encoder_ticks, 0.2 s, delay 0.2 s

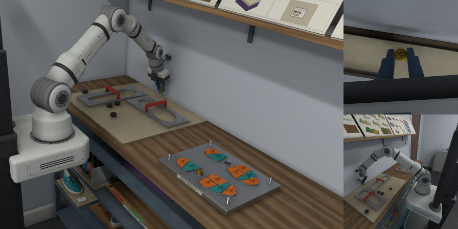R joints -18 48 79 -3 33 7, 741 221 55, 33 8 -94, 23 -97 0, 20. Torso joints 508. Base. Camera -442 -1271 763, 59 69 -41, 78 -62 9
1838,2592,2950,2015,2425,2130,20,508,0,0,2048

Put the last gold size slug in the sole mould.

1879,2493,3037,1883,2468,2467,0,508,0,0,2048
